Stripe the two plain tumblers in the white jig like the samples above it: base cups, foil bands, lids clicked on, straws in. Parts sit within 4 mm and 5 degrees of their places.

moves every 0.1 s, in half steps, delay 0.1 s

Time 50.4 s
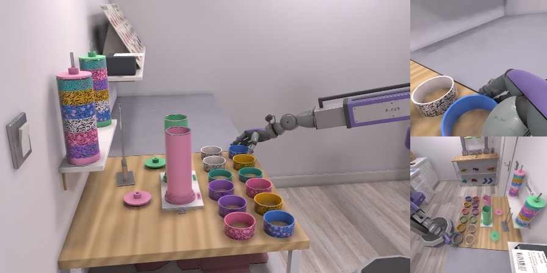C520 R537645610437568462449500586093t515493622i521601620m504602623r487603619l472600599e608607598

Rt500501500i500499501m500498500r500498500l500499501
Rt500504500i500496501m500495500r500494500l500497502
Rm500495500
Rt500504500i500496501m500495500r500495500l500496502
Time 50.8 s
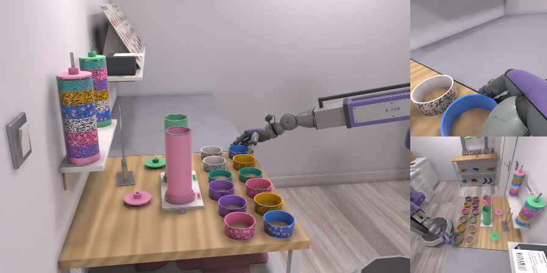C520 R537645610437568463449500586093t515493622i521601620m504602623r487601619l472600600e608607598

Rt500504500i500499500m500496500r500497500l500496502
Rt500501500
Rt500503500i500502499m500499500
Rt500509501i500499500m500498500
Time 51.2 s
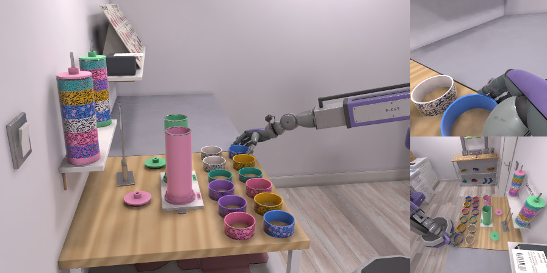C520 R537645610437568463449500586085t515497622i521598621m504596623r487595619l472594602e608607598

Rt500510501
Rt500506501i500499501
Rt500508500i500495502m500492500r500496500l501497501
Rt500506500i500495502r500494500l501495502
